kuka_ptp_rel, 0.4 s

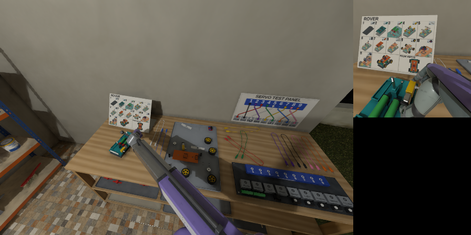R joints -49 77 270 -35 -34 97, 673 656 873, 15 58 -80, 97 -23 2, 35, tips 15 8 122, 15 82 123, 7 32 70, -8 29 64, -17 31 56. Torso joints 691. Base. Camera 39 188 1679, 75 13 -65, 17 -99 0

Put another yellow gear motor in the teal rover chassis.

PTP_REL {A1 0.20, A2 -0.41, A3 1.2, A4 0.35, A5 0.84, A6 -0.10}
GRIP(19.0)
